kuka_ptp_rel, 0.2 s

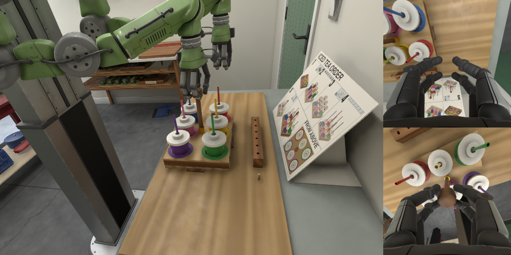R joints -35 -18 90 36 128 137 -88, 430 42 225, 1 0 -100, -33 -94 0, 24, tips 19 -20 146, 18 20 146, -18 20 146, -18 -21 146. L joints 8 -15 84 44 62 -150 -46, 500 253 246, 0 0 -100, 18 98 0, 18, tips 18 17 147, 18 -17 147, -18 -17 147, -18 18 147. Torso joints 809. Base. Camera 579 -597 524, -23 80 -55, 97 20 -12

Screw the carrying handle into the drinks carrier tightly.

R: GRIP(15.4)
R: SET_thumb({thumb_x 0.0, thumb_y 2.1, thumb_z 0.0})
R: SET_index({index_x 0.0, index_y -2.5, index_z 0.0})
R: SET_middle({middle_x 0.0, middle_y -1.6, middle_z 0.0})
R: SET_ring({ring_x 0.0, ring_y 2.0, ring_z 0.0})
